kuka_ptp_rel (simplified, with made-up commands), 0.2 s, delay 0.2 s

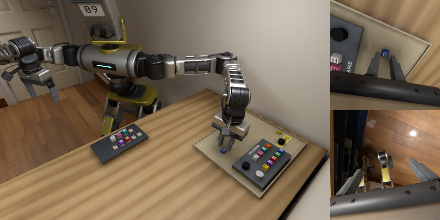R joints 102 52 -74 129 -68 105 -99, 306 -175 138, 0 0 -100, 0 -100 0, 110. L joints 82 111 -79 104 -86 93 -31, 244 561 43, 0 0 -100, -40 -92 0, 24. Torso joints 267. Base. Camera 775 509 563, -76 -26 -59, -32 95 0

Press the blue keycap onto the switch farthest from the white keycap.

L: PTP_REL {A1 -0.32, A2 0.03, A3 -0.75, A4 0.29, A5 -0.14, A6 -1.04, A7 -0.21}
